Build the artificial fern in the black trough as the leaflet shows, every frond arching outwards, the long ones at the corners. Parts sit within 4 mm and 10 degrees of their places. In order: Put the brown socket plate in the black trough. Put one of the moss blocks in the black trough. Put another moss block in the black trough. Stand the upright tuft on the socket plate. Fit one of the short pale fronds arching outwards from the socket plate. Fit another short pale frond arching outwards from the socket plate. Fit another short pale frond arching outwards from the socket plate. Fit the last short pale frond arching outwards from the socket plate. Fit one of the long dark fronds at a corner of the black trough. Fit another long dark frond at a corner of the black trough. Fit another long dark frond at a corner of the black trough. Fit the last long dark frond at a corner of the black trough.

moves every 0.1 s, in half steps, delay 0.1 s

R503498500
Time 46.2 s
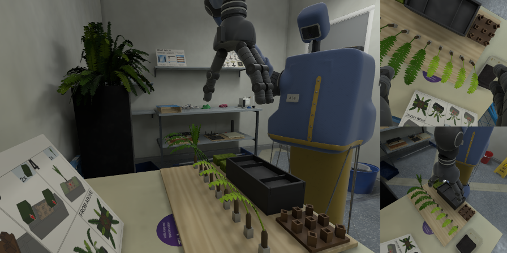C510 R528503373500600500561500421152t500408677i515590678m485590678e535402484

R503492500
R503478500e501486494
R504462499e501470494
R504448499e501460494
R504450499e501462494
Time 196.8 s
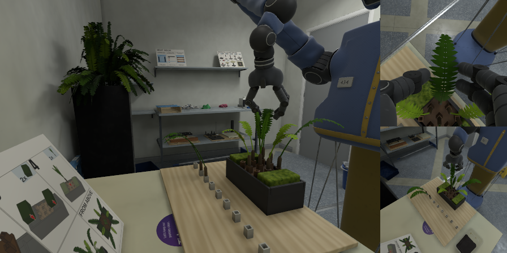C510 R574521428525590535586496450041t500467676i515531678m485531678e561384493

R503506498
hold
hold
hold
hold
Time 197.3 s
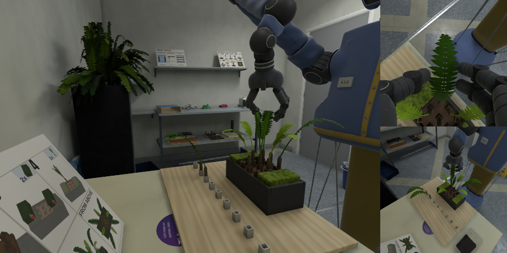C510 R574523428525590535586496450043t500466677i515532678m485532678e560385493

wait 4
Rt500504499i500496499m500497499
Rt500501500i500499500m500499500
Rt500499500i500501500m500501500
Rt500498500i500503500m500503500
Rt500497500i500504500m500504500
Rt500495500i500505500m500505500
Rt500496500
hold
hold
hold
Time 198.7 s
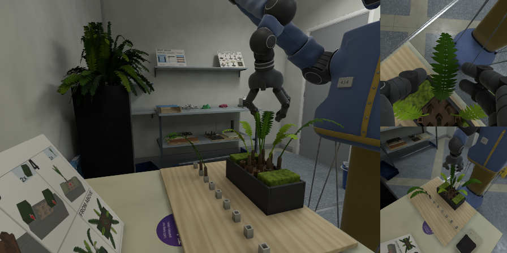C510 R574523428525590535586496450054t500461676i515537678m485537678e560385493

R502480499
R499462498500498500500
R492446496500492500500t500503500i500497500m500498500
R479442495500484500500t500502500i500498500
R454458492498470501500t500503500i500498500m500498500e541460472
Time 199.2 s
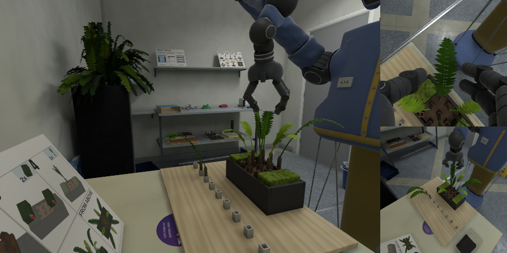C510 R571513428523590536589496455051t500463676i515536678m485536678e566379493

R432480488496458501500t500501500e538466457
R415492486494446499500
R405492486493440500500t500499500
R399492485492436503500
R398492483492434503500
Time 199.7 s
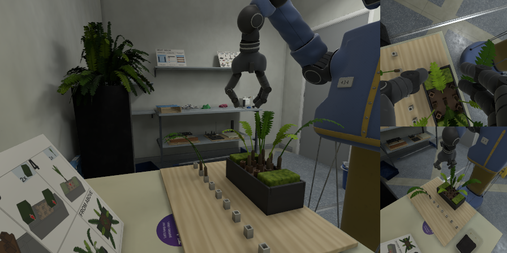C510 R548510425506593538600493502050t500463676i515535678m485535678e574372483

R400494479491432502500e494508492
R401496477493432500500e478518507
R399498475492430499500e464532519
R400498472493428498500e462534523
R401502471493426498500e454542529
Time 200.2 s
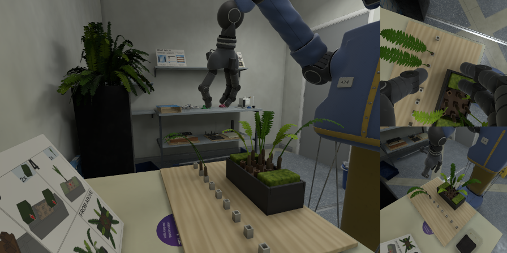C510 R523509419489595529583492555050t500463676i515535678m485535678e571375484

R403502467493424498500e446550535
R406510467494422495500e448554534
R409514468495422494500e458548524
R416518467495422494500e454556522
R423522470498424494500e456556518
